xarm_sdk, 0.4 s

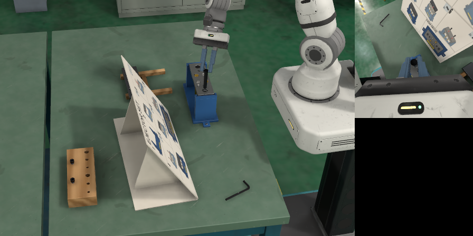R 390 -124 1041, 28 57 -77, 90 -44 0, 16. Base. Camera 807 1393 2195, -16 -74 -66, -98 20 1
arm.set_servo_cartesian([390.2, -124.0, 1041.3, -179.7, -39.3, 63.7])
arm.set_gripper_position(126)
base.move(0.0, 0.0, 0.0)

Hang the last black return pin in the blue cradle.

arm.set_servo_cartesian([391.2, -123.1, 1025.2, -179.7, -39.4, 63.6])
arm.set_gripper_position(3)
